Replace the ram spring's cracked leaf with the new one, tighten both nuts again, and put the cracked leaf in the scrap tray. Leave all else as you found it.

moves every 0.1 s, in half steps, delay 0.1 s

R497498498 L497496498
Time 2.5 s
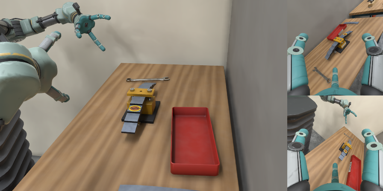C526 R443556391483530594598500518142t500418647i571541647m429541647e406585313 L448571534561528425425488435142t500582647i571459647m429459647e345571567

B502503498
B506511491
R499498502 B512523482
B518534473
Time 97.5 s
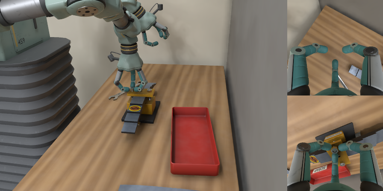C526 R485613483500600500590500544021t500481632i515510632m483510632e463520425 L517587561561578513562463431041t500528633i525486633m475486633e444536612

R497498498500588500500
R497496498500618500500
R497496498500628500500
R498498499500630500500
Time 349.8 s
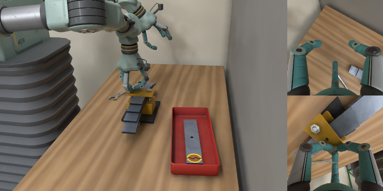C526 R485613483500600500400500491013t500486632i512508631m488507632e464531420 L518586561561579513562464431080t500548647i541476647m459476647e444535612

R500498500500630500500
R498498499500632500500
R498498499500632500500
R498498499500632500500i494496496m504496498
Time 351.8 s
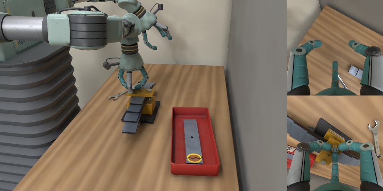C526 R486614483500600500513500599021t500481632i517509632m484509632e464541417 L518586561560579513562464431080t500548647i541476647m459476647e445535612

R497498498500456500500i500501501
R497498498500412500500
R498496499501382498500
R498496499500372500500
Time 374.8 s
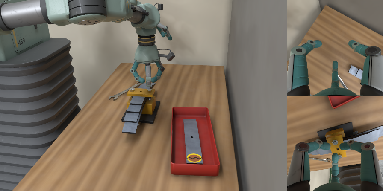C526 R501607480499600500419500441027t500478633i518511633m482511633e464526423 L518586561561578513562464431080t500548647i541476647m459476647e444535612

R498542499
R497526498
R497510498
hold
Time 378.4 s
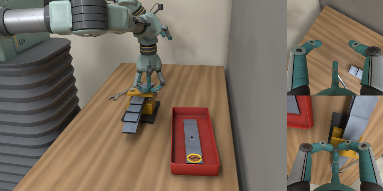C526 R502614480500600500414500550013t500486632i515506632m489508632e465534423 L518587561560579513562464431080t500548647i541476647m459476647e444535612

R496498499500522500500
R496498499500516500500i482495488m512489489
R496498499500514500500
R496498499500514500500
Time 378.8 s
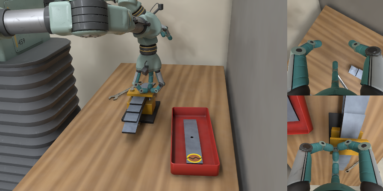C526 R502614480500600500422500563013t500486632i515506632m489508632e465534423 L518586561561579513562464431080t500548647i541476647m459476647e444535612

R496498499500514500500
R496498499500514500500
R496498499501514498500
R496498499501514498500
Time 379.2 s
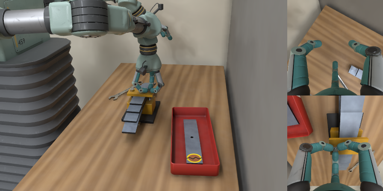C526 R502614480500600500427500569013t500486632i514506632m489507632e465534423 L518586561561578513562464431080t500548647i541476647m459476647e444535612

R496498499500514500500t500511492i482496488m512489489
R497498501500514500500
R497496501500514500500
R497496501500522500500
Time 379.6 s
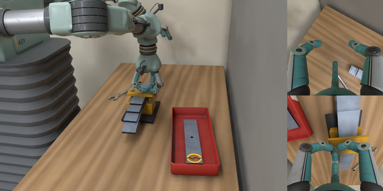C526 R502614480500600500433500574012t500486632i514506632m488507632e465535422 L518586561560579513562464431080t500548647i541476647m459476647e444535612

R497498501500528500500
R497498501500528500500
R496496499501522498500
R496496499501518498500
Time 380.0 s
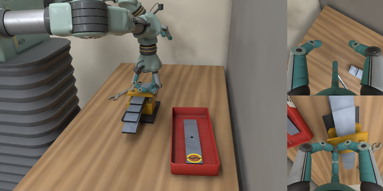C526 R502614480500600500444500583013t500486632i514506632m489507632e465535422 L518586561561579513562464431080t500548647i541476647m459476647e444535612

R496498499500514500500
R497498501500514500500i482497488m511488489
R497496501500514500500
hold
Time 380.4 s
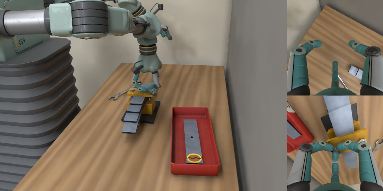C526 R502614480500600500452500588013t500486632i514506632m489507632e465535422 L518586561560579513562464431080t500548647i541476647m459476647e444535612

hold
hold
Rt500508494i485498491m509492492
Rt500503498i495499497m503497497
Rt500499500i501500500m499500500
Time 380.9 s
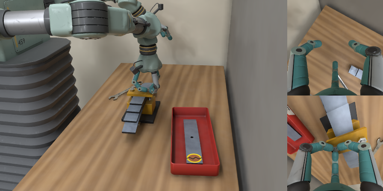C526 R502614480500600500455500589013t500486632i514506632m489507632e465535422 L518586561561579513562464431080t500548647i541476647m459476647e444535612

Rt500498500i502501500m498501500
Rt500497500i503502500m497502500
R497498498t500496500i504503500m496502500
Rt500495500i503503500m495503500
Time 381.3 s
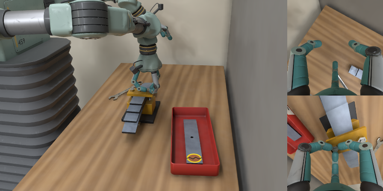C526 R502614480500600500456500590018t500483632i517507632m486508632e465535422 L518586561561579513562464431080t500548647i541476647m459476647e444535612

Ri502503500
Ri500502500
hold
R497496498i500501500
R497490498
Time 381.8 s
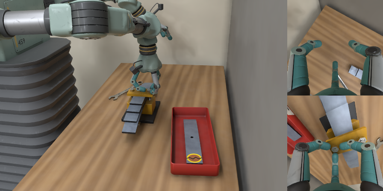C526 R502614480500600500456500590026t500478632i519510632m482511632e465535422 L518586561561579513562464431080t500548647i541476647m459476647e444535612

R497484498
R498476499
R498470499
R497464498
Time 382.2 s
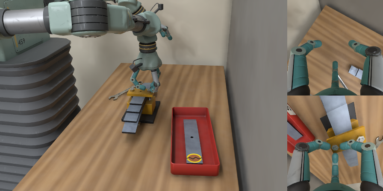C526 R502611480501600500456500590027t500478632i519511632m482511632e465534422 L518586561561579513562464431080t500548647i541476647m459476647e444535612

R497464498
R497468498
R497476498
hold
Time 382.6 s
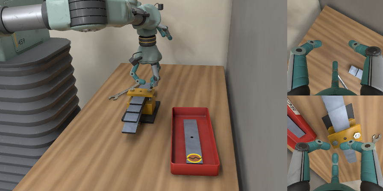C526 R502606480501600500456500590027t500478632i519511632m482511632e464530421 L518586561561579513562464431080t500548647i541476647m459476647e444535612

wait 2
Li501500500
Lt500505501i505497501m496497501
Lt500516502i514492502m486492502
Lt500527501i523487501m477487501
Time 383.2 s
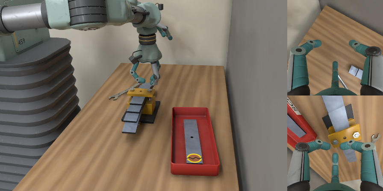C526 R502605480501600500456500590027t500478632i519511632m482511632e464529421 L518586561560579513562464431085t500551648i544475647m456475647e444535612

Lt500528499i524486499m476486499
Lt500517498i517490498m483490498
Lt500508498
Lt500503499
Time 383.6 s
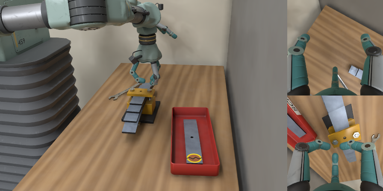C526 R502605480501600500456500590027t500478632i519511632m482511632e464529421 L518586561561579513562464431142t500580648i570460647m430460647e444535612

Lt500501499
R497494498 L497498498500498500500t500495500i496502500m504502500
R497478498 L491504496493490503500t500487500i490506500m511506500
R497460498500494500500 L484512492484480506500t500488500i490506500
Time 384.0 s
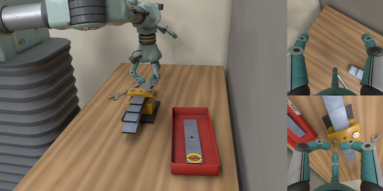C526 R502605480501600500456500590027t500478632i519511632m482511632e464529421 L518587561560579513563463431142t500579647i568460647m432460647e445535612

R491458496500474500500 L473522487475466510500t500491499i491505499m509505499
R486466493500448500500 L465532484465454513500t500494499i491505499m509505499
R480478490500426500500 L460538481461444515500t500495500i491505500m509506500
R479486489500414500500 L455542480462438518500t500495500i490506500m510506500
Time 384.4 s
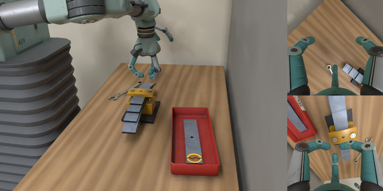C526 R500598479501600500439500579027t500478632i519511632m482511632e464525420 L513592559552584512578458453114t500566646i556468646m445468647e446536611

R476490489500410500500 L455542480465434518500t500494500i489506500m511506500
R477492487500408500500 L455542480466432519500t500492500i490506500m510506500
R477492487500408500500 L455542480469432518500t500492500i490506500m510506500e519512486
R477490487500408500500 L455542480471430519500t500492500i490506495m510506495e516516487
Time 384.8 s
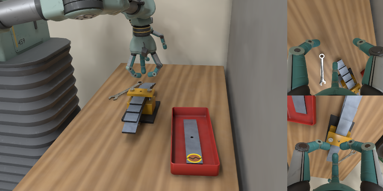C526 R497597477500600500407500535027t500478632i519511632m482511632e463522417 L505600555538592511593462498090t500558647i544475647m457475647e448539610

R477490487500408500500e498496489 L455542480475430520500t500492500i490506492m510506491e516518487
R477490487500408500500 L455542480477428521500t500491500i489506487m511506487
R475494486499408502500 L457538479480428520500t500489496i490506490m510506490
R476490489500408500500 L458528480482428520500t500488492i496502494m504502494
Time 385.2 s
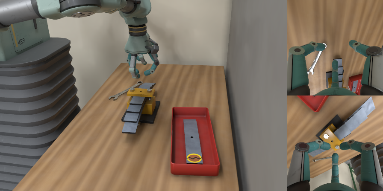C526 R493596475500600500402500480027t500478632i519511632m482511632e462520414 L497608552522597509587476543062t500547646i530483636m470483636e450542608

R477488487500408500500 L462522482488432518500t500488489i497502498m503502498
R476490489500408500500 L462526485491438518500t500487490i497502500m502501500
R477490487500408500500 L473540487494458513500t500491497i496502498m503502499
R477492487500408500500 L486554493497476505500t500496501i490506495m510506495
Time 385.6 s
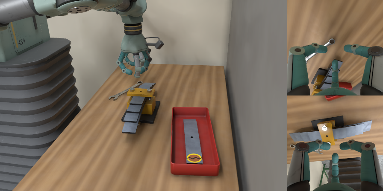C526 R490595473500600500428500430027t500478632i519511632m482511632e461517412 L490613549507599507564490576044t500531635i525485633m475485633e452546606

R479492489500418500500 L493552496499492502500t500504502i499500500m501500500
R482492491500430500500 L497538498t500501497i502499502
R486494493500450500500 L498518499t500499496
R490496493500468500500 Lt500497497m498499501
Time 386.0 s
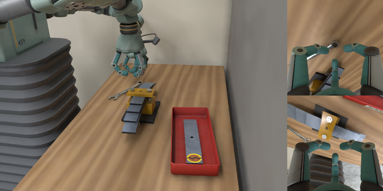C526 R487594472500600500470500405027t500478632i519511632m482511632e460514410 L489622549505600507560491580040t500531635i523487632m477487632e453551605

R493496496500484500500 Li495503497m505503497
Lt500500499i501500500m499500500
Lt500499500
Li503498501
